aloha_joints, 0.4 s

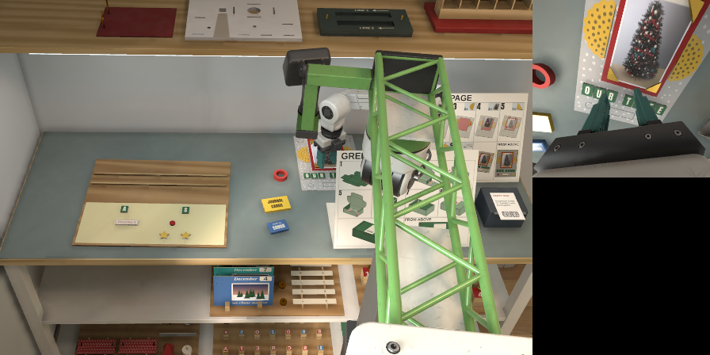R joints 27 82 -117 77 -92 62 15, 824 109 851, -1 0 -100, 61 -80 -1, 43. Torso joints 497. Base. Camera -706 215 2225, 72 5 -69, 9 -99 3
[0.474, 1.435, -2.043, 1.346, -1.598, 1.087, 0.259, 0.46, 0.497, 0.000, 0.000, 0.000]

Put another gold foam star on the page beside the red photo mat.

[0.157, 1.382, -1.964, 1.044, -1.537, 1.136, 0.045, 0.46, 0.497, 0.000, 0.000, 0.000]
